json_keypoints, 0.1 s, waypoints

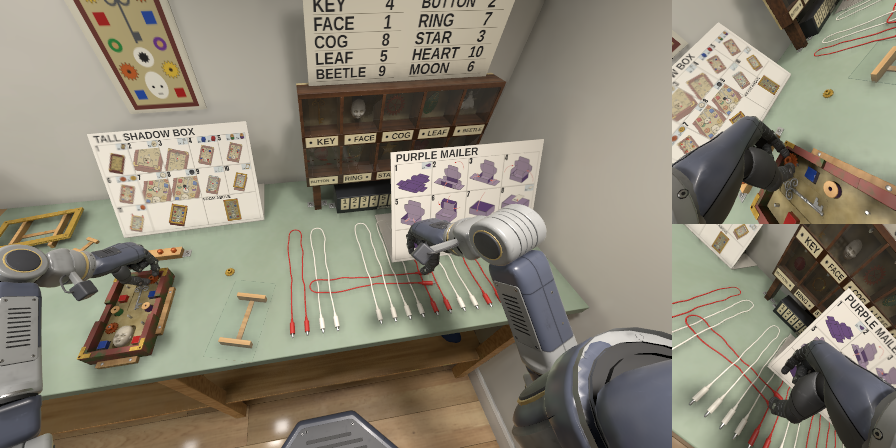R 409 -247 144, 0 0 -100, 99 14 0, 24, tips 15 19 124, 15 74 125, 7 43 74, -10 40 66, -21 39 59. L 525 386 56, 6 -4 -100, -81 58 -7, 2, tips 15 -35 124, 16 -59 125, 7 -44 66, -10 -42 59, -22 -41 53. Base. Camera 111 -13 619, 67 -11 -74, -17 -99 0
{"right": {"points": [409.1, -246.2, 264.1, 387.6, -249.8, 144.0, 431.2, -243.4, 144.1], "thumb": [15.3, 19.4, 124.4], "index": [15.1, 73.8, 125.2], "middle": [6.6, 43.1, 73.7], "ring": [-9.6, 40.0, 66.0], "little": [-21.3, 38.8, 59.2]}, "left": {"points": [518.1, 390.5, 175.3, 516.6, 391.8, 54.8, 534.3, 379.2, 56.4], "thumb": [15.3, -34.7, 123.6], "index": [15.7, -59.1, 124.8], "middle": [6.8, -43.9, 66.2], "ring": [-9.8, -41.6, 58.6], "little": [-21.6, -41.1, 52.9]}, "base": [0.0, 0.0, 0.000]}

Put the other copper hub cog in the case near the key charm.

{"right": {"points": [409.1, -246.5, 264.0, 387.6, -250.1, 143.9, 431.2, -243.7, 144.0], "thumb": [15.2, 19.7, 124.3], "index": [15.1, 73.1, 125.3], "middle": [6.6, 43.1, 73.9], "ring": [-9.6, 40.0, 66.2], "little": [-21.1, 38.9, 59.3]}, "left": {"points": [517.2, 391.2, 170.1, 516.7, 391.9, 49.7, 533.0, 380.3, 51.2], "thumb": [15.6, -37.8, 123.0], "index": [16.0, -55.3, 123.7], "middle": [6.7, -43.8, 66.7], "ring": [-10.0, -41.0, 59.0], "little": [-20.8, -40.2, 53.7]}, "base": [-0.1, -0.4, 0.000]}
